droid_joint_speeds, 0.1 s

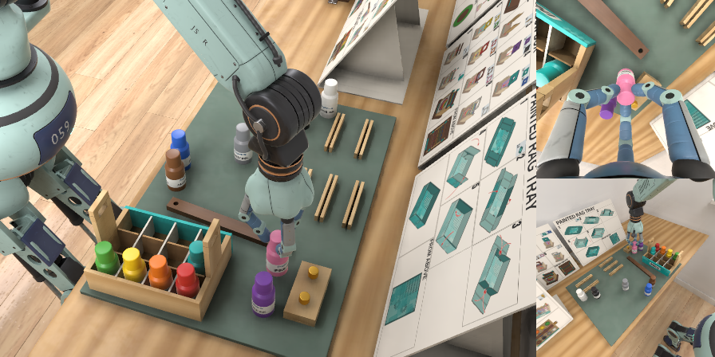R joints 20 44 75 4 53 -23, 555 -212 107, 1 0 -100, 100 2 1, 20, tips 0 -17 146, 16 9 146, -16 9 146. Torso joints 270. Base. Camera 676 -772 821, -17 68 -72, 97 26 2

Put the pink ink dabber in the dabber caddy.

[0.04, -0.32, -0.03, 0.02, 0.34, -0.50, 0.96, 0.000, 0.000, 0.000, 0.000, 0.000, 0.000, 0.000, 0.000, 0.000, 0.000, 0.000, 0.000, 0.00]
